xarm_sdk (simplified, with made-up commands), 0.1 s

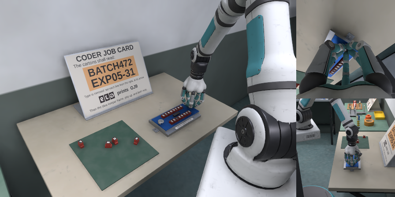R 308 -420 46, 0 0 -100, -72 69 0, 12, tips 0 -14 144, 15 -5 145, 10 11 145, -7 12 145, -14 -5 145. Camera 174 427 604, 33 -77 -55, -90 -43 6
arm.set_servo_cartesian([307.6, -419.8, 46.0, 179.9, 0.1, -133.7])
arm.set_gripper_position(67)
arm.move_thumb(0.0, -13.7, 143.9)
arm.move_index(14.7, -5.3, 145.3)
arm.move_middle(9.6, 11.0, 145.0)
arm.move_ring(-7.3, 12.4, 145.3)
arm.move_little(-14.2, -4.6, 145.4)

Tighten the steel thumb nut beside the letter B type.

arm.set_servo_cartesian([307.7, -420.2, 43.5, 179.9, 0.0, -134.9])
arm.set_gripper_position(87)
arm.move_thumb(0.0, 6.9, 128.7)
arm.move_index(-18.1, 6.1, 117.4)
arm.move_middle(-11.1, -15.3, 117.3)
arm.move_ring(12.1, -16.3, 116.7)
arm.move_little(19.6, 6.4, 116.6)
